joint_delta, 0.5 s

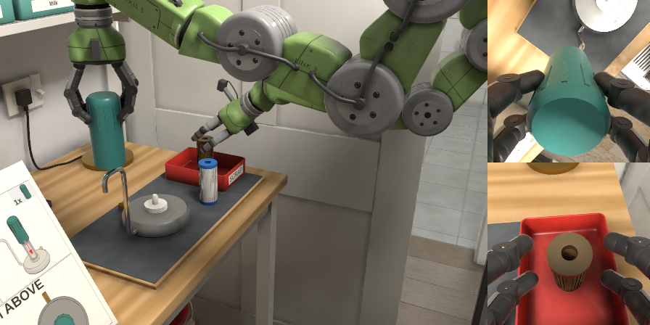R joints -11 -27 50 80 3 -65 125, 593 -151 121, 75 -6 -66, -6 -100 2, 57, tips 18 -37 147, 18 36 146, -18 36 147, -18 -36 147. L joints 2 20 75 21 110 159 146, 594 212 297, 0 0 -100, -79 -61 0, 38, tips 18 27 146, 18 -27 146, -18 -28 146, -18 28 146. Torso joints 843. Base. Camera 0 884 592, 40 -82 -41, -90 -44 1

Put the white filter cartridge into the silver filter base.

R394371526631487506513501t500500500i500500500m500501500r500500500 L500502498500500500501485t499470488i503543478m503544478r503457478 B500500500
